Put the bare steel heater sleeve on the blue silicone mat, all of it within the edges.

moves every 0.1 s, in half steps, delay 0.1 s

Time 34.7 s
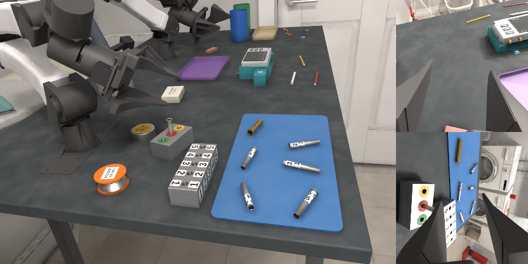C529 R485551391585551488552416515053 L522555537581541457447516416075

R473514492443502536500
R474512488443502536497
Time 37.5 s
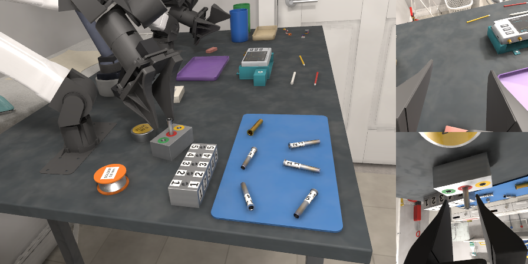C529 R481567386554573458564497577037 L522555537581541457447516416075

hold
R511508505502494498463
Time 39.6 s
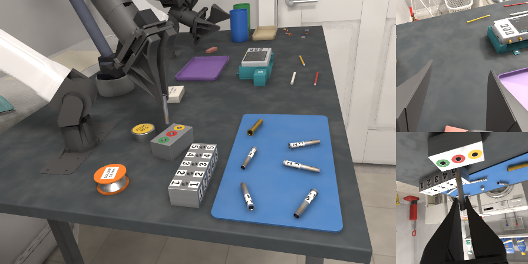C529 R482555386555573459562497578011 L522555537581541457448516416075

R528488504477474521500
R538486504468466526500
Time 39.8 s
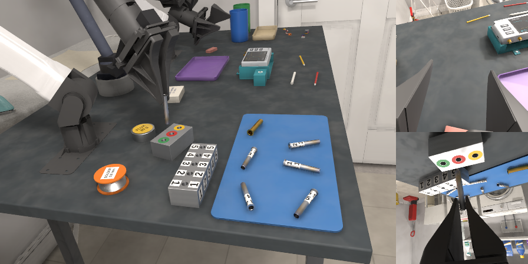C529 R483555387553575460559502581011 L522555537581541457447516416075

R545482502463462527500
R551482499461462526500
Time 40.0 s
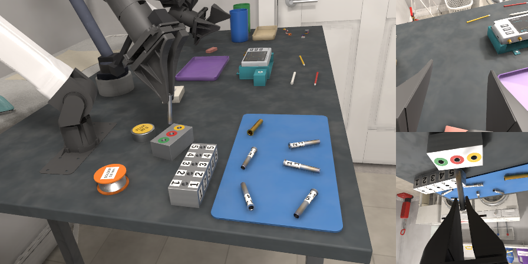C529 R485556388550576459551512585011 L522555537581541457447516416075

R556478498460460524500
R560478499460460524500
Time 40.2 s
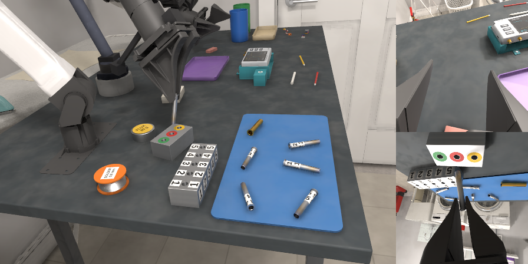C529 R488556388547577457543522588011 L522555537581541457447516416075

R563480502460458524500
R567482503462458524500
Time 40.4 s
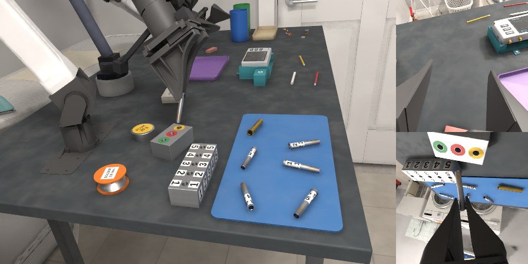C529 R491556389545577455532532589011 L522555537581541457447516416075

R567482501462458524500
R569484501463458527500
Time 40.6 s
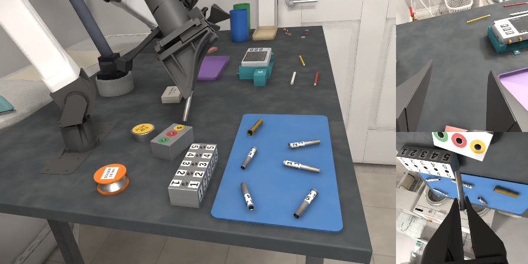C529 R495556389543577454521541589011 L522555537581541457447516416075

R569486503465456527500
R569488505465456527500
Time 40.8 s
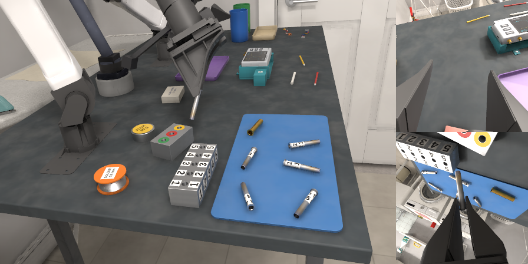C529 R498556389542577452510549587011 L522555537581541457447516416075

R567490505467454530500
R564492506467454530500
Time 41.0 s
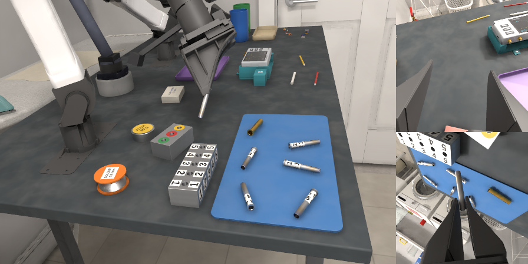C529 R502556390540577451498555584011 L522555537581541457447516416075

R566492506468454532500
R564494506468454532500
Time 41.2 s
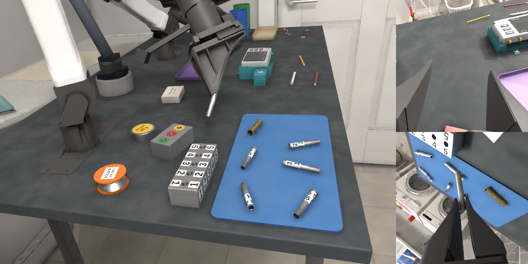C529 R506557390539577450485559579011 L522555537581541457448516416075

R564496506470454534500
R560498505469454536500
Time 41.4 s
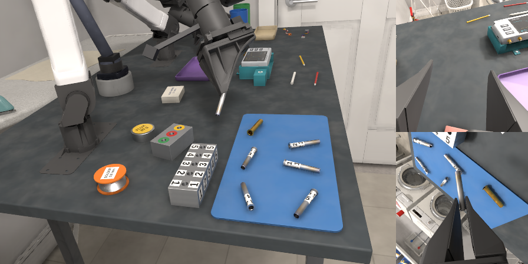C529 R510557391538577449473562574011 L522555537581541457447516416075

R558500507471454539500
R554502506471454541500
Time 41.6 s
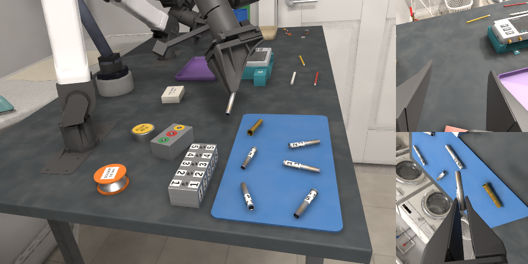C529 R514558391537577448462563568011 L522555537581541457448516416075

R550504507472454543500
R546506504471452547500
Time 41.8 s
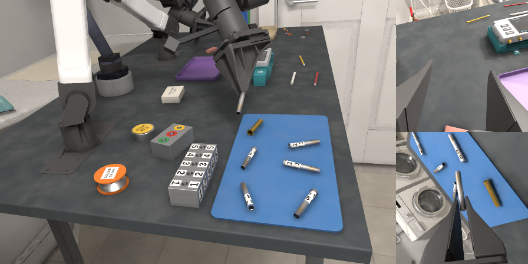C529 R518559392535578448451563560011 L522555537581541457448516416075

R544508504473452547500
R542508503475452550500
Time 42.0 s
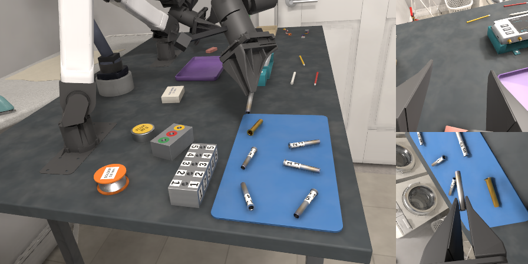C529 R521560392533578447440561552011 L522555537581541457448516416075

R540510505475452550500
R540514505477450550500
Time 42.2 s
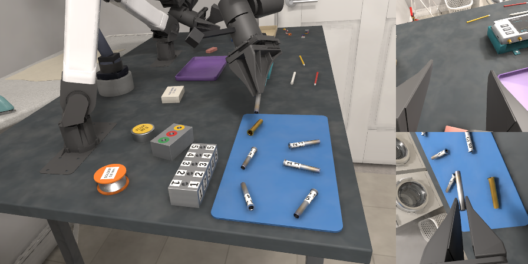C529 R525560393531579446430557543011 L522555537581541457448516416075

R536518506479450551500
R533520507480450551500
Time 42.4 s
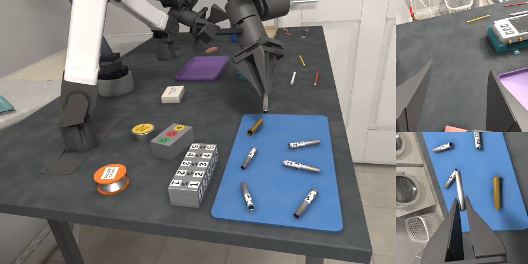C529 R527562393529579446421552533011 L522555537581541457447516416075

R533522509484450552500
R530524511486450552500
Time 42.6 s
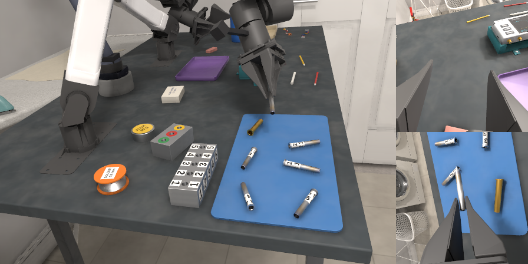C529 R530563393526579445414545523011 L522555537581541457448516416075

R528528512488448553500
R524532511490448553500
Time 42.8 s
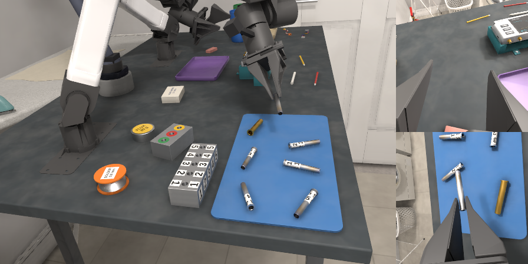C529 R532564393524580445408537513011 L522555537581541457448516416075

R524536511492448554500
R522538511494448554500
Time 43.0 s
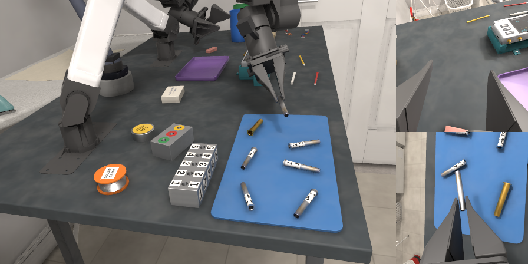C529 R534566394522581445404527502011 L522555537581541457448516416075

R520538511497448552500
R516538510497450551500
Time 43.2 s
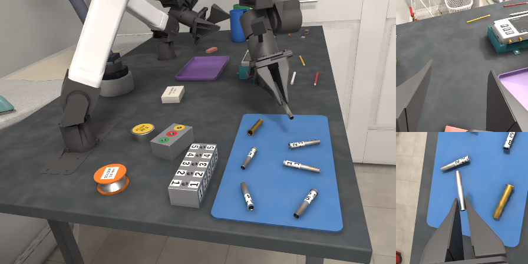C529 R535568394520582446402518491011 L522555537581541457448516416075

R512536509500454547500
R509532506499460541500
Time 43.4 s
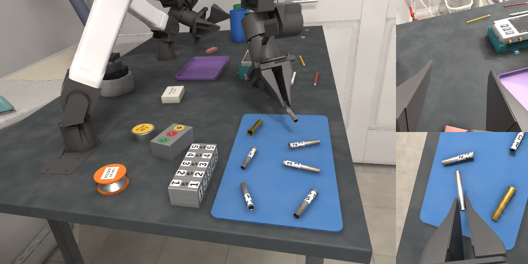C529 R536570395517583447402508481011 L522555537581541457448516416075

R507526504501470531500
R504520501
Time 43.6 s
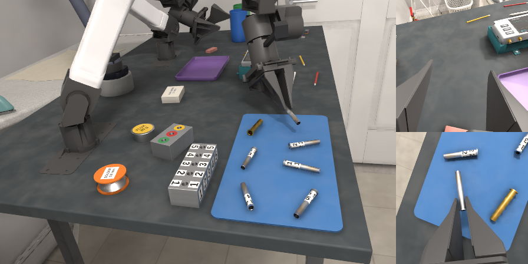C529 R537571395516584448404502473011 L522555537581541457448516416075

hold
hold
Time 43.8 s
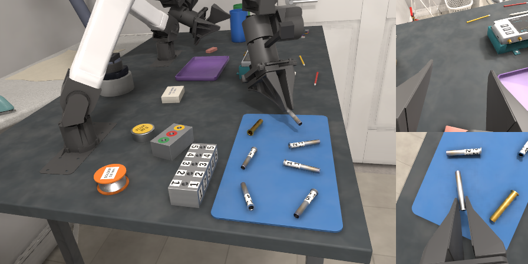C529 R537571395516585449405499470011 L522555537581541457447516416075

R505514495508498502500
R510516494514500493500
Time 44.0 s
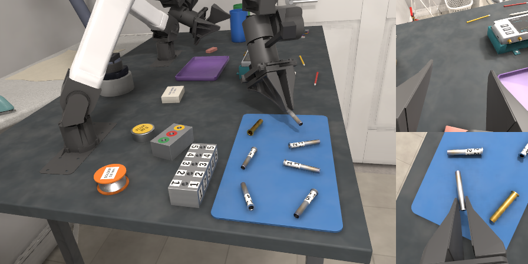C529 R537571395516585449405499469011 L522555537581541457447516416075

R508538492514500493500
R504560491513500497500
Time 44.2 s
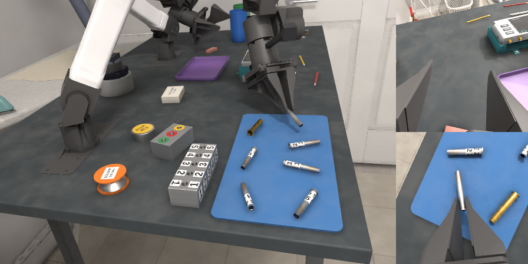C529 R537573395516586451405500470011 L522555537581541457448516416075

R503560495511498498500
R508552500
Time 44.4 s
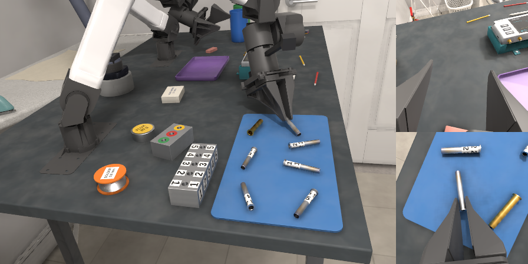C529 R537577394515586452405500470011 L522555537581541457447516416075

hold
R506536501506498501500
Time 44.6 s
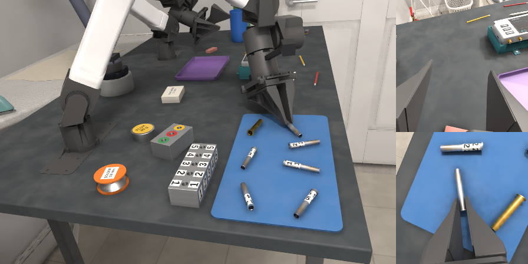C529 R537578394517587453405502469011 L522555537581541457447516416075

hold
hold
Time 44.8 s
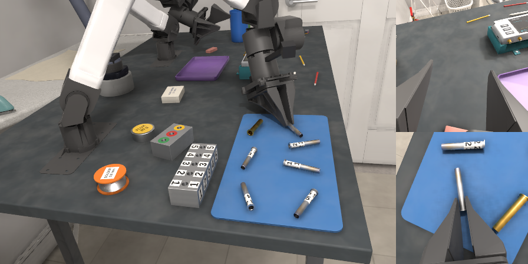C529 R538578394518587453405503469011 L522555537581541457447516416075

R500528498503498503512
hold
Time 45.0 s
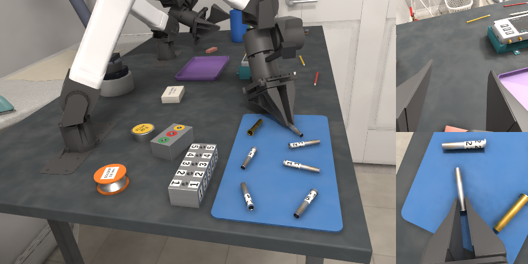C529 R538579394517587453405503469021 L522555537581541457447516416075

hold
hold
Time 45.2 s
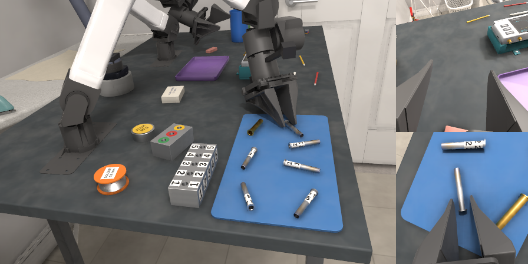C529 R538578394517587453405503469023 L522555537581541457448516416075

R502520498
R502490500
R504452501
R502410500
R498370502
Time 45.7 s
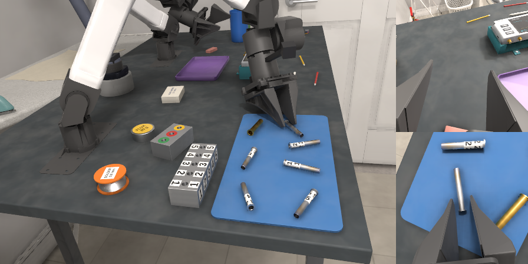C529 R538577394516587453405501469023 L522555537581541457448516416075

R482350500
R457350499504500501540
